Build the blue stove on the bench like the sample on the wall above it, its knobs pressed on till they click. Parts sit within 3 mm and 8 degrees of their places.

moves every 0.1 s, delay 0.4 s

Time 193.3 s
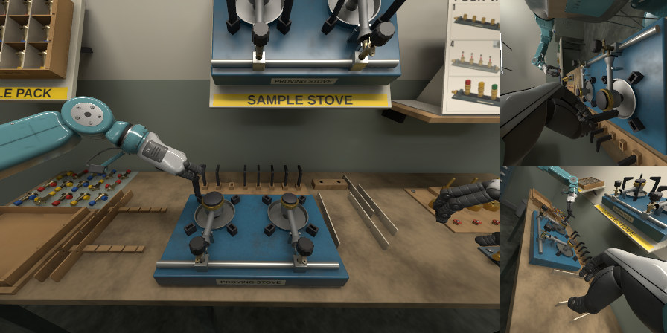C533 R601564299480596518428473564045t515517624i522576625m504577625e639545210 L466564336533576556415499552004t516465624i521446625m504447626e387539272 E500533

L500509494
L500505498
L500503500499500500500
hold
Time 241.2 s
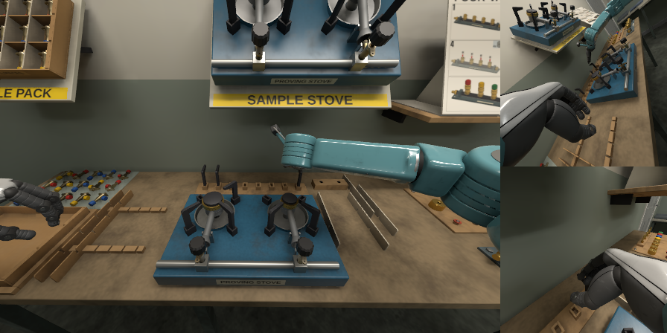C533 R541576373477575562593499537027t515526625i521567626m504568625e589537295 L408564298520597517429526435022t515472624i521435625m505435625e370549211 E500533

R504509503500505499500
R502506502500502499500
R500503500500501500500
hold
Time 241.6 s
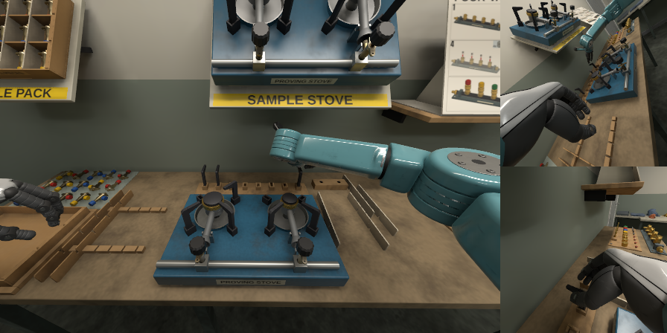C533 R549579377497577564600500506027t515526625i521567626m504568625e580540298 L408564298520597517429526435022t515472624i521435625m505435625e370549211 E500533

hold
hold
R500503500t500507500i500494500m500496500
R501506500
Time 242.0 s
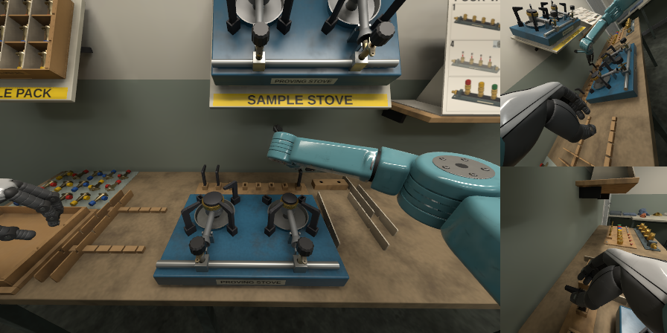C533 R551582378500577564600499500027t515526625i521567626m504568625e578542298 L408564298520597517429526435022t515472624i521435625m505435625e370549211 E500533

R501510499500501500500i500494500m500495501
R501512499t500506499i500494499m500495500
R500513499t500505500i500494500m500495500e499503500
R500512500t500504500i500494500m500494500
R500508500t500504500i500495500m500495500
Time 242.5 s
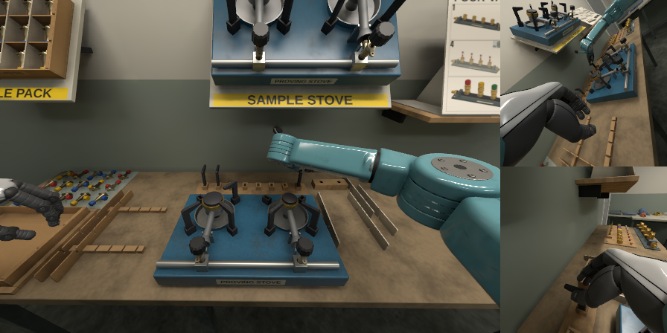C533 R551583378500577564600499500019t515530625i521563626m504565625e578542298 L408564298520597517429526435022t515472624i521435625m505435625e370549211 E500533

R500506500t499500500i500499500m500494500
Rt500501499i500498499m500499499
Rt500506498i500495498m500499499
Rt501511497i500493498m500499499
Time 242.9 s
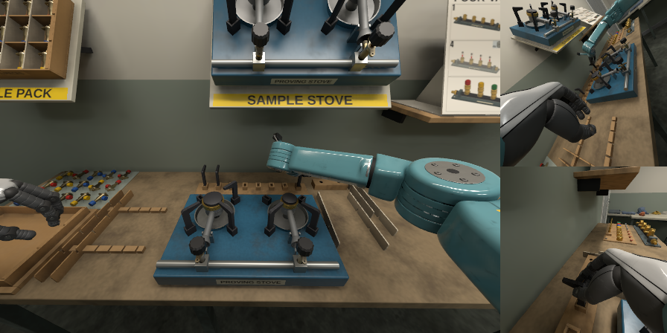C533 R551588377501576565600499499007t515536625i521557626m504559626e577544298 L408564298520597517429526435022t515472624i521435625m505435625e370549211 E500533

Rt501512497i499493498m500497499
Rt501510497
hold
R500499500
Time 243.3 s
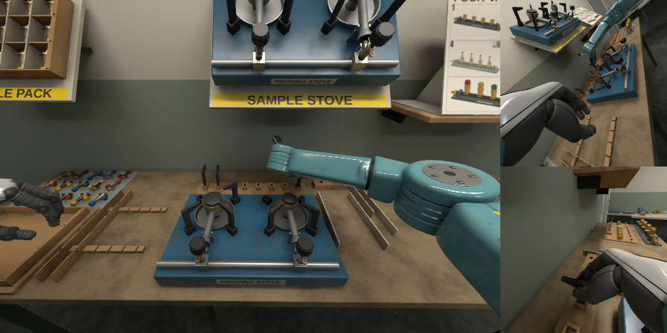C533 R551590377501577564600499499005t515535625i521555625m504556625e577545298 L408564298520597517429526435022t515472624i521435625m505435625e370549211 E500533

R500494500
R500487500
R500481499
R500479498501497500500
R501476495501488500500
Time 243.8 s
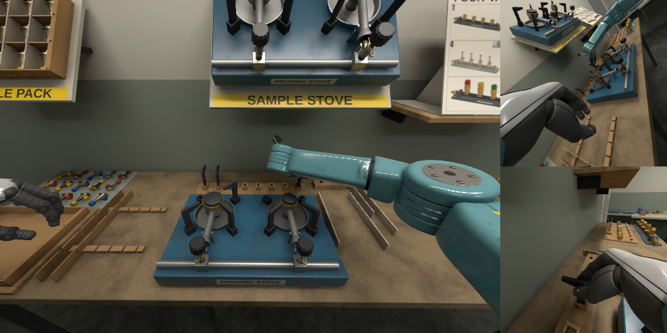C533 R551590377501577564600499499004t515537624i521555626m504556626e577545298 L408564298520597517429526435022t515472624i521435625m505435625e370549211 E500533

R501476492500479499500e537483489
R501479490501474499500e543486485
R500485489501474499500e541490483
R501489489501474500500e539493481
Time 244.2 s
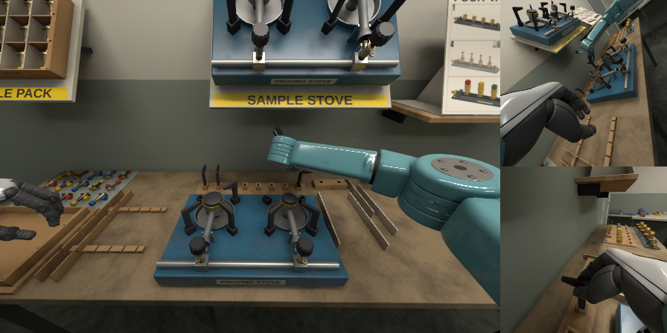C533 R551583377500576565600499501004t515537624i521555626m504556626e579542298 L408564298520597517429526435022t515472624i521435625m505435625e370549211 E500533

R501490489501474500500
R501491488501474500500
R500491489501474500500
R500492489501474500500
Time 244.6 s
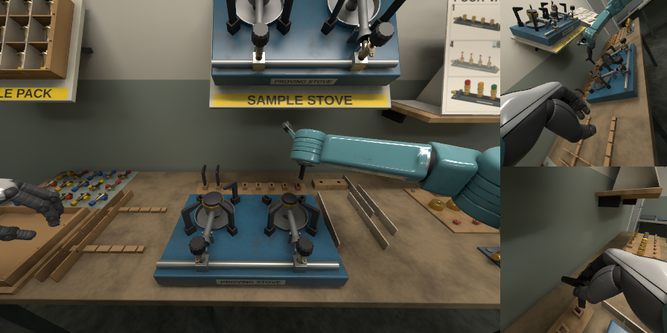C533 R550575373481576563595498531004t515537624i521555626m504556626e596536292 L408564298520597517429526435022t515472624i521435625m505435625e370549211 E500533

R500493488502474500500e526500477
R500494488502474500500e523498477
R500495488501473500500
R500495488501473501500
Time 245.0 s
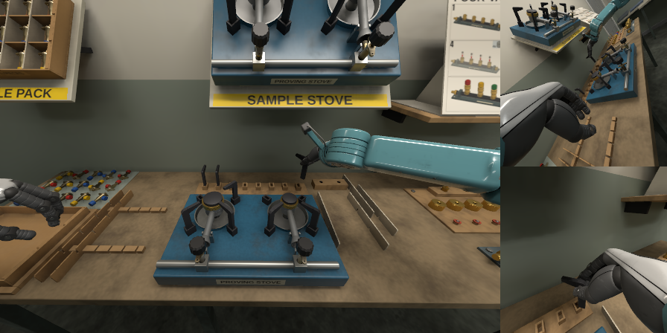C533 R550570367456575550573496569004t515537624i521555626m504556626e611536283 L408564298520597517429526435022t515472624i521435625m505435625e370549211 E500533

R500497488502474501500
R499497490502474501500
R499498490501474501500
R499499491501474501500
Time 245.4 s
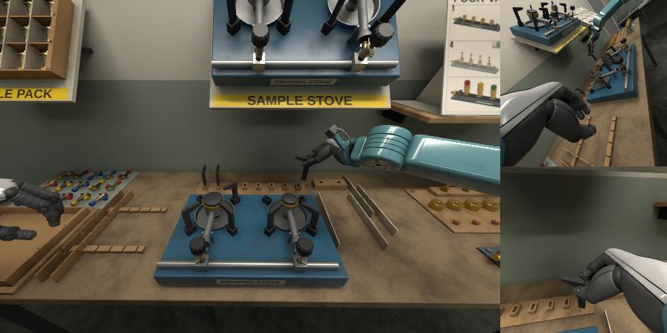C533 R549568362440574531540494591004t515537624i521555626m504556626e621536274 L408564298520597517429526435022t515472624i521435625m505435625e370549211 E500533

R498500492501474501500
R497501492501473501500
R497501491501473501500
R497503491501473501500
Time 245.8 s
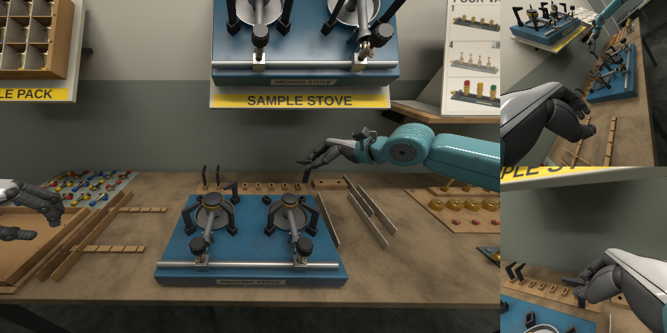C533 R548567357432573510508493599004t515537624i521555626m504556626e625537270 L408564298520597517429526435022t515472624i521435625m505435625e370549211 E500533

R497505492501474501500
R497506494500478501500
R497506496500483500500
R498507497500489499500e488500511
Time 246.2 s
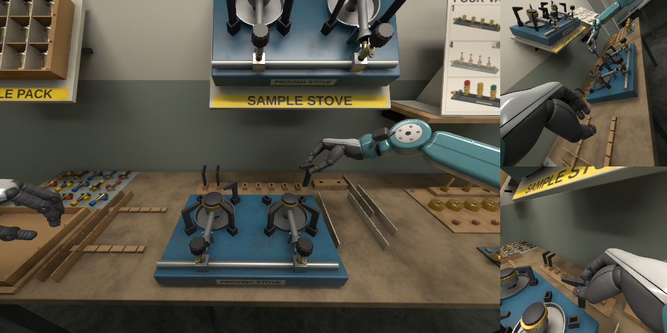C533 R548567351433572481465491593004t515537624i521555626m504556626e621544274 L408564298520597517429526435022t515472624i521435625m505435625e370549211 E500533

R499507498500494499500e494498506
R500505500500497499500
R500503500
hold
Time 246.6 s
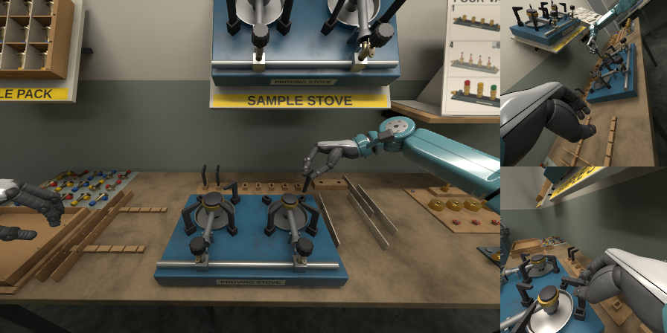C533 R547569348442571461437490577004t515537624i521555626m504556626e613548282 L408564298520597517429526435022t515472624i521435625m505435625e370549211 E500533

hold
hold
R499501500499500498500
R497501500499501497500
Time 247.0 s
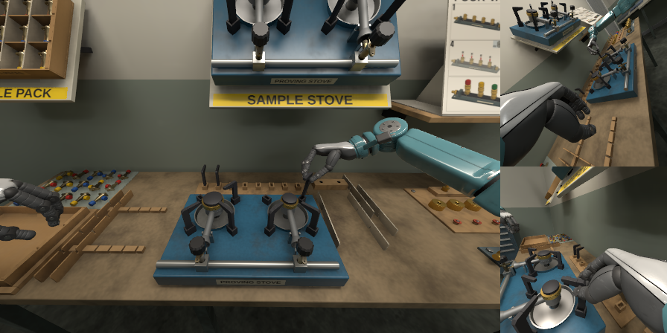C533 R547571347445572457432491573004t515537624i521555626m504556626e611547284 L408564298520597517429526435022t515472624i521435625m505435625e370549211 E500533

R495501500500501496500
R496502500500500496500
R496503499500500497500
R497503499499500498500
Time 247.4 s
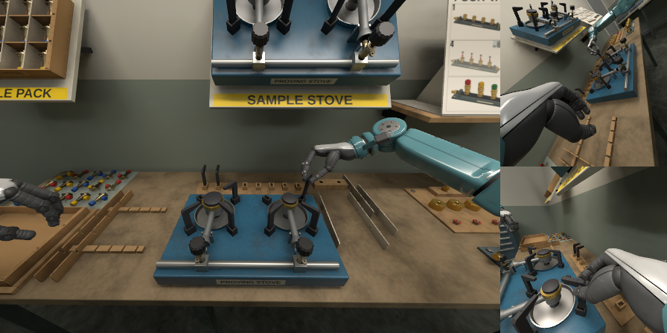C533 R546572347446572457432493573004t515537624i521555626m504556626e611547284 L408564298520597517429526435022t515472624i521435625m505435625e370549211 E500533

R499505500
R500507500
R500506500
hold
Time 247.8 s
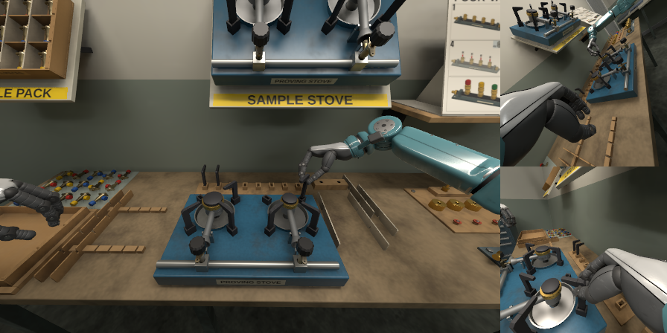C533 R545573347450575457432496573004t515537624i521555626m504556626e610546284 L408564298520597517429526435022t515472624i521435625m505435625e370549211 E500533

hold
hold
R500504500
R500509500
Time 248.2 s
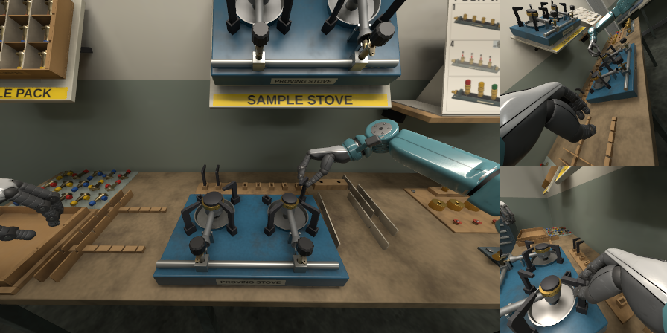C533 R544575347450575456432497573004t515537624i521555626m504556626e610547284 L408564298520597517429526435022t515472624i521435625m505435625e370549211 E500533

R500510500
R500508500
R500504500
hold
hold
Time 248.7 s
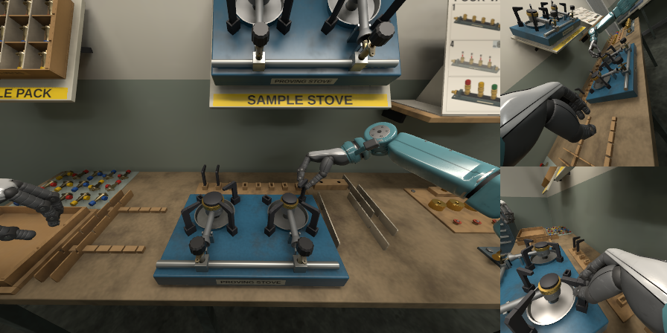C533 R544578347450575456432497573004t515537624i521555626m504556626e610548284 L408564298520597517429526435022t515472624i521435625m505435625e370549211 E500533

Rt501505499i500496499m500498499 L502493503499498500500t500503500i500498500m499497500
R500498500t499500500i500499500m500499500 L505488508498494499500
R500494500t500499500i500501500m500501500 L511490517496486498500
R500490500t500499500i500502500m500502500 L516495524494480496500
R500487500t501498500i500503500m500503500 L518499527494477495500
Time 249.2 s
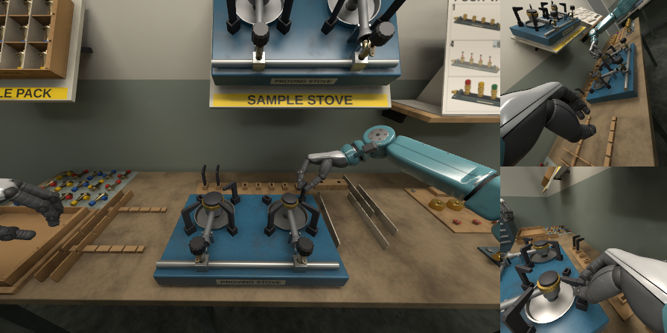C533 R544579347450575457432497573004t515537624i521555626m504556626e610549284 L408564298520597517429526435022t515472624i521435625m505435625e370549211 E500533

R501485500500501500500t500498500i500503500m500503500 L518503528494476494500
R502485498501501500500t500493500i500509500m500508500 L518505528494476494500
R505485494503501500500i500508499 L518507528495476493500
R514485482508502499500t500496499i500505499m500504499e527492476 L518507528496476492500
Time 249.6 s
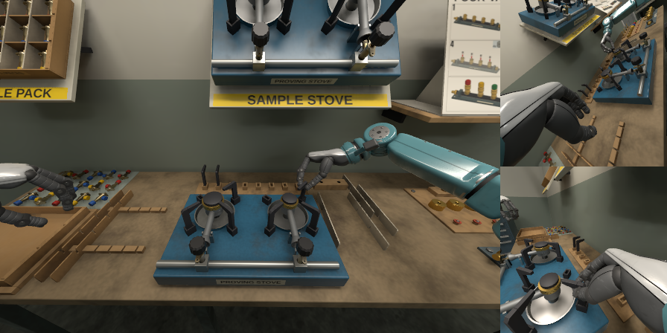C533 R544577347450575457432497573007t515535625i521557626m504557626e610548284 L412560305520597515443524421027t515474624i522433625m504432625e369546216 E500533

R525484469512503497500m500501500e541491459 L518507528497476492500
R533486461514503495500e543492451 L519507527497476492500
R535491460514502494500 L518508527498476492500
R537494463513501492500 L517508528499476491500e510492535
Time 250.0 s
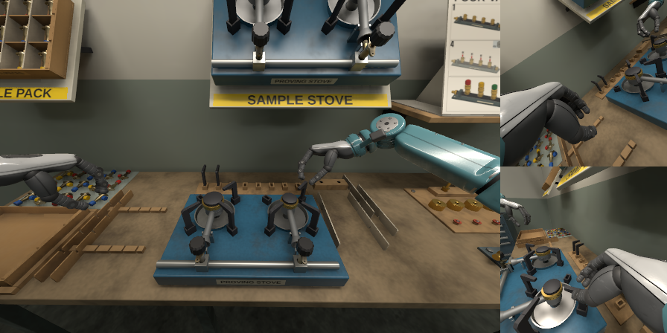C533 R545571346450576459433496574020t515529625i521564626m504565626e612546283 L420562317523596514476519405027t515474624i522433625m504432625e369542227 E500533

R540495464512500491500 L518507527499476491500
R542498466512498490500 L518506526500476491500
R543500468512498490500 L518507527501475491500
R542500468511498491500 L518507527502475492500
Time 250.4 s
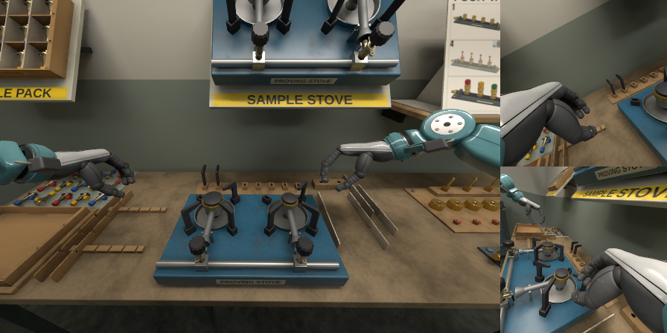C533 R559565331454586477436485575022t515528624i521565625m504566626e629542263 L428565329529594519513515402027t515474624i522433625m504432625e371540241 E500533

R542500467511498492500 L519506526503476492500
R541500466512498492500 L519506526504476492500
R538499467512499493500 L519506526504476492500
R529499474509500495500 L519506526505476493500e535500536
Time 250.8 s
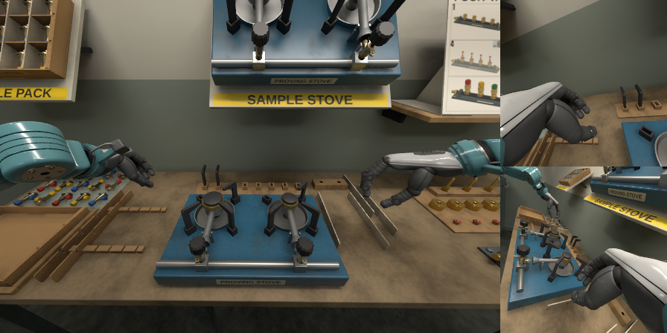C533 R577564317467594495433480571022t515528624i521565625m504566626e639542241 L436568342533590529549511413027t515474624i522433625m504432625e377537257 E500533

R519500483506500496500e497505474 L520506527506476494500e539500535
R509500492 L520507527506476494500e543504533
L520509527506476494500e546507530
L520509526507477495500
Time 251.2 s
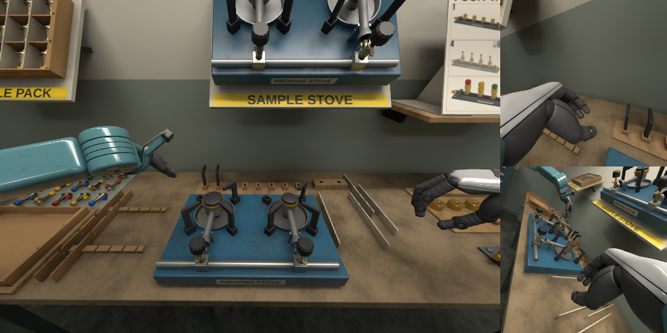C533 R595564304478597512429475566022t515528624i521565625m504566626e640542217 L444571354530584545577507437027t515474624i522433625m504432625e389538274 E500533

L519511524507478496500
L516512520507481497500
L512512515505486499500
L507511509503492500500
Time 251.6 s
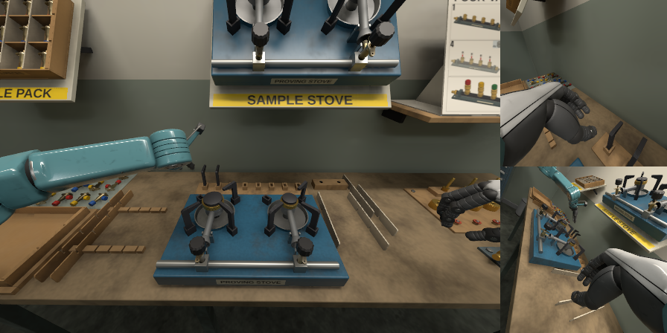C533 R601564299481597518428474564022t515528624i521565625m504566626e639544210 L452574367518577561595503469027t515474624i522433625m504432625e408539289 E500533

L503509504502496500500
L501505502
L501503501
hold
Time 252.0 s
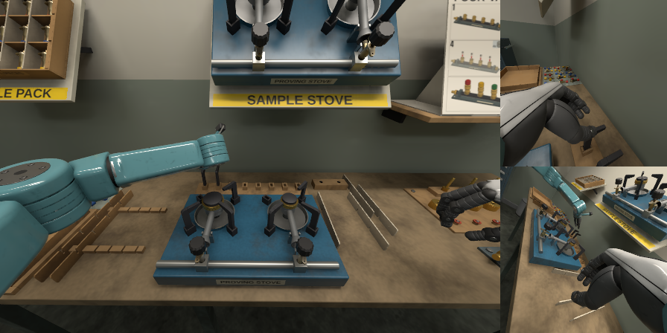C533 R601564299481597517428474564022t515528624i521565625m504566626e639544210 L458578376502571571600500497027t515474624i522433625m504432625e427544297 E500533

hold
hold
L500503500t500494500i500504500m500504500
L500506499
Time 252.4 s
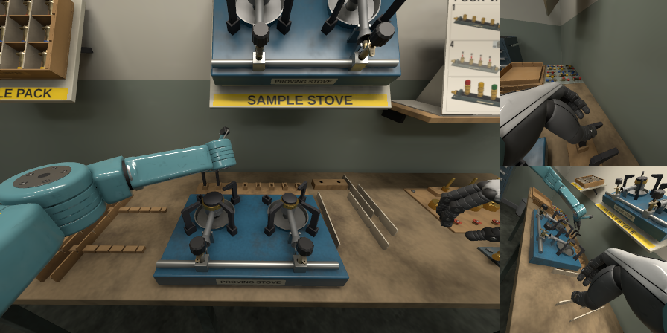C533 R601564299481597517428474564022t515528624i521565625m504566626e639544210 L459581377500569572600500500027t515474624i522433625m504432625e430546297 E500533

L500509499i500505500m500504500
L500511500t500496500i500505500m500504500
L501513500t500496500i500505500m500504500
L501512500t500496500i500505500m500504500e502503500
L500508500t500496500i500505500m500504500
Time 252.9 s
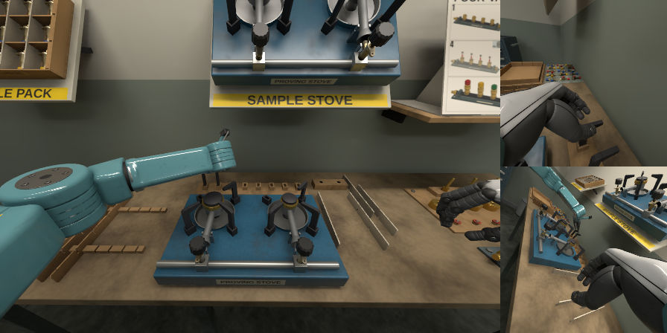C533 R601564299481597517428474564022t515528624i521565625m504566626e639544210 L459582377500569572600500500023t515472624i522435625m504434625e430547297 E500533

L500504500t500496500i500505500m500504500
Lt500496500i500505500m500504500
L500501500t500501500i499500500m500504501
Lt500497499i499503499m501500500
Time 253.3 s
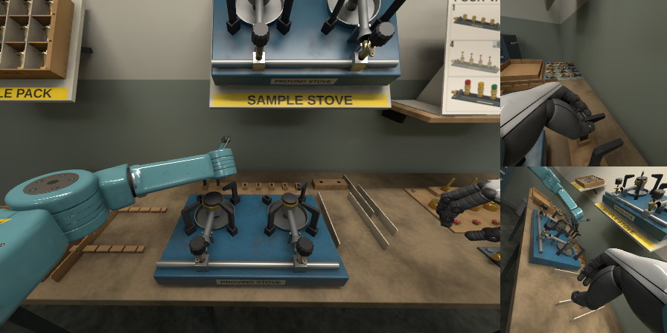C533 R601564299481597517428474564022t515528624i521565625m504566626e639544210 L460588377500570572600500500010t515466624i522441625m504440625e430549297 E500533

Lt500492498i499505498m500500499
Lt501488496i500507497m500501498
Lt501490497
L500499500t501490497i500508498m500504499
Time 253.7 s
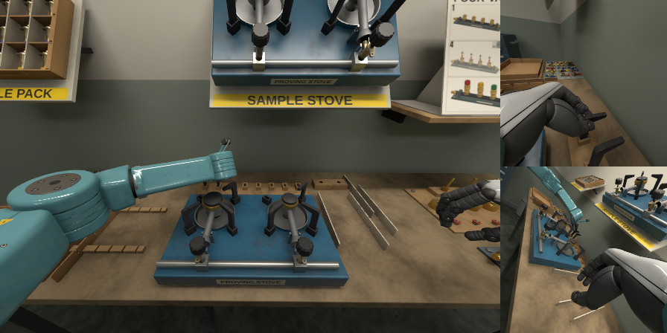C533 R601564299481597517428474564022t515528624i521565625m504566626e639544210 L460589377500569572600500500006t515465625i522444626m504444626e431550297 E500533

L500493500
L500486500
L500481500
L501478498500502500500
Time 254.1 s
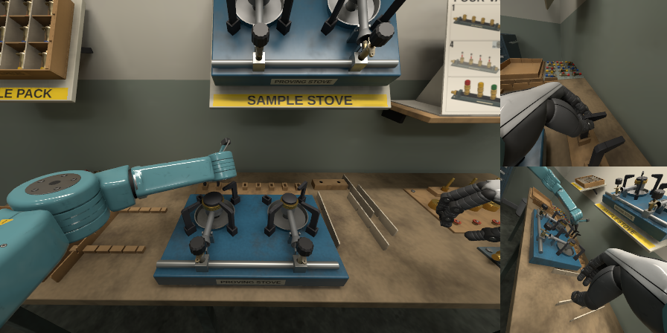C533 R601565299481597517428474564022t515528624i521565625m504566626e639544210 L460589377500570572600500500004t515463624i522445625m504443625e431550297 E500533

L506472494500511500500
L512467489500520500500e472480493
L515471487501525500500e469481491
L517479486501527500500e469487489
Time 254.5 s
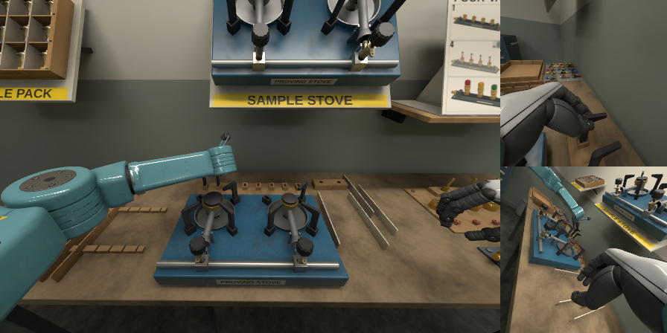C533 R601564299481597517428474564022t515528624i521565625m504566626e639544210 L460584377500569572600500500004t515463625i522446626m504444625e430548297 E500533

L517485487500527501500
L517486487501526500500
L518488487501526500500
L520490488501526500500
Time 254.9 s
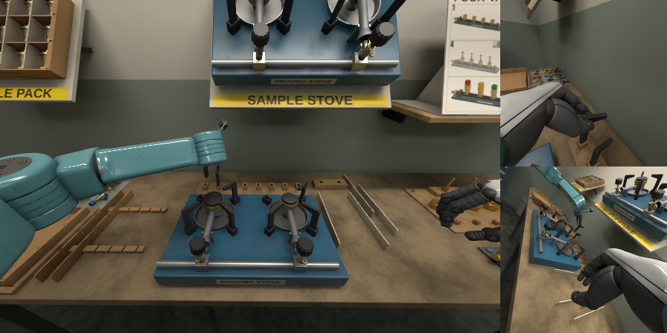C533 R601564299481597517428474564022t515528624i521565625m504566626e639544210 L465571373518569570597500475004t515463625i522446626m504444625e420540295 E500533

L521492488501526500500e481498489
L521494489501527499500e484498490
L522496489501527499500e486500491
L523498490501526499500e491502494
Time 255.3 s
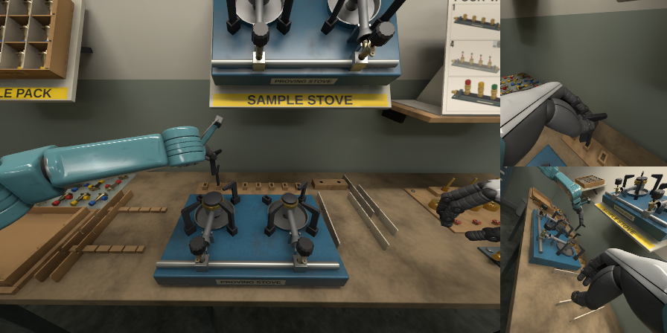C533 R601564299481597517428474564022t515528624i521565625m504566626e639544210 L474565367543569558579502439004t515463625i522446626m504444625e409538290 E500533

L523499491501526499500e495502497
L524500491501526499500e498501499
L523501492501526499500e503500502
L523501492501527499500e506499504
